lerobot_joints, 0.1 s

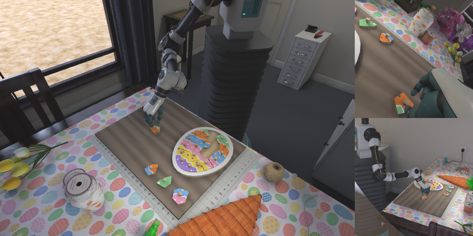R joints -11 38 101 4 -69 65, 377 -495 63, 0 0 -100, 62 -78 0, 11, tips 15 28 124, 15 65 125, 6 44 74, -10 40 66, -21 39 60. Torso joints 395. Base. Camera 1073 -476 723, -73 9 -67, 12 99 0
{"j1.pos": -10.6, "j2.pos": 37.9, "j3.pos": 100.7, "j4.pos": 3.8, "j5.pos": -69.1, "j6.pos": 65.1, "grip.pos": 12, "thumb_x.pos": 15.0, "thumb_y.pos": 28.4, "thumb_z.pos": 124.4, "index_x.pos": 15.3, "index_y.pos": 65.4, "index_z.pos": 125.0, "middle_x.pos": 6.4, "middle_y.pos": 43.7, "middle_z.pos": 74.2, "ring_x.pos": -9.7, "ring_y.pos": 39.9, "ring_z.pos": 65.9, "little_x.pos": -21.2, "little_y.pos": 38.9, "little_z.pos": 59.6, "t1.pos": 394.9, "forward.pos": 0.0, "left.pos": 0.0, "turn_left.pos": 0.0}

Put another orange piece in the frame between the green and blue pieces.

{"j1.pos": -10.7, "j2.pos": 37.8, "j3.pos": 100.4, "j4.pos": 3.7, "j5.pos": -68.7, "j6.pos": 65.1, "grip.pos": 12, "thumb_x.pos": 15.0, "thumb_y.pos": 28.4, "thumb_z.pos": 124.4, "index_x.pos": 15.2, "index_y.pos": 65.4, "index_z.pos": 125.0, "middle_x.pos": 6.4, "middle_y.pos": 43.7, "middle_z.pos": 74.0, "ring_x.pos": -9.8, "ring_y.pos": 39.8, "ring_z.pos": 65.8, "little_x.pos": -20.9, "little_y.pos": 38.8, "little_z.pos": 59.6, "t1.pos": 394.9, "forward.pos": 0.1, "left.pos": 0.0, "turn_left.pos": 0.0}
